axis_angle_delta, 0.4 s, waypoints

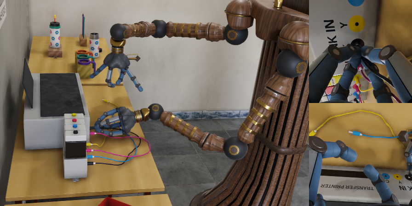R 718 -277 173, 0 -1 -100, 70 71 0, 26, tips 0 -23 163, 146 0 158, -1 23 163, -144 0 159. L 846 -67 53, 97 -7 -25, -22 -69 -69, 1, tips 0 12 180, 9 1 177, 0 -9 180, -11 1 180. Base. Camera 1214 1594 959, -33 -85 -41, -94 32 9

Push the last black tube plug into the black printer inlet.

right position: 0.0 0.0 0.0; gripper: 2.6; thumb: 0.0 0.0 0.0; index: -0.1 0.0 0.0; middle: 0.0 0.0 0.0; ring: -0.2 0.0 -0.2
left position: 2.4 0.0 -0.2; rotation: 0.40 0.86 -0.30 0.1; gripper: 0.1; thumb: 0.0 -1.4 -0.9; index: -1.5 -0.1 -0.9; middle: 0.0 2.0 -1.2; ring: 1.9 -0.1 -1.2
base: 0.0 0.0 0.0
